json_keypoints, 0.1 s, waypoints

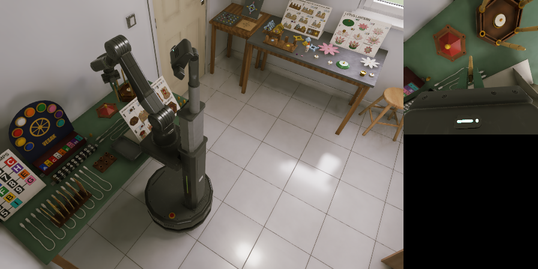R 578 -112 218, -1 0 -100, -44 -90 0, 11. Base. Camera -686 750 1469, 33 -53 -78, -84 -54 1
{"arm": {"points": [578.6, -112.6, 337.5, 584.8, -98.4, 217.5, 571.2, -126.0, 217.5]}, "base": [0.0, 0.0, 0.000]}

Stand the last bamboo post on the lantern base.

{"arm": {"points": [618.6, -182.1, 337.1, 623.5, -173.1, 217.1, 614.6, -191.0, 217.0]}, "base": [0.4, 0.5, 0.000]}
